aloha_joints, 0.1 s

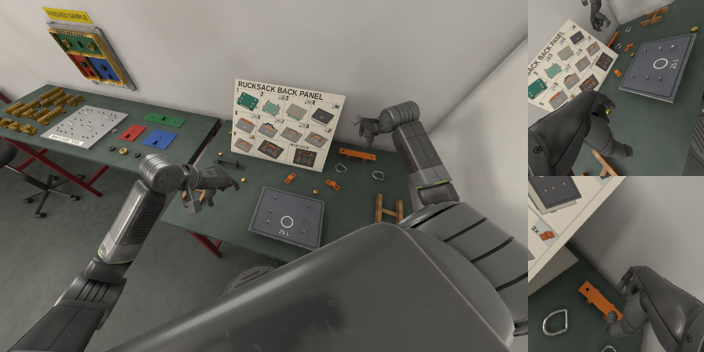R joints -4 51 24 99 34 -77 20, 386 -599 957, -5 -8 -100, 86 -51 0, 30, tips 15 15 107, 16 78 109, 6 43 73, -10 40 65, -21 39 58. L joints 34 17 -44 113 52 -86 -14, 361 -18 959, 0 0 -100, -25 97 0, 55, tips 15 1 125, 15 -94 126, 6 -44 74, -10 -40 66, -21 -39 59. Torso joints 383. Base. Head -23 55. Camera 58 -31 1464, 53 -22 -82, -39 -92 0
[0.595, 0.305, -0.768, 1.974, 0.909, -1.495, -0.253, 0.57, 0.015, 0.001, 0.125, 0.015, -0.094, 0.126, 0.006, -0.044, 0.074, -0.010, -0.040, 0.066, -0.021, -0.039, 0.059, -0.074, 0.894, 0.417, 1.720, 0.592, -1.339, 0.341, 0.31, 0.015, 0.015, 0.107, 0.016, 0.078, 0.109, 0.006, 0.043, 0.073, -0.010, 0.040, 0.065, -0.021, 0.039, 0.058, 0.383, 0.000, 0.000, 0.000, -0.399, 0.959]

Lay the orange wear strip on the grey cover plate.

[0.591, 0.309, -0.767, 1.968, 0.903, -1.486, -0.256, 0.57, 0.016, 0.001, 0.124, 0.015, -0.094, 0.126, 0.006, -0.044, 0.074, -0.010, -0.040, 0.065, -0.021, -0.039, 0.059, 0.029, 0.869, 0.257, 1.556, 0.403, -1.275, 0.424, 0.31, 0.015, 0.015, 0.108, 0.016, 0.078, 0.108, 0.006, 0.043, 0.073, -0.010, 0.040, 0.065, -0.021, 0.039, 0.059, 0.383, 0.000, 0.000, 0.000, -0.398, 0.959]
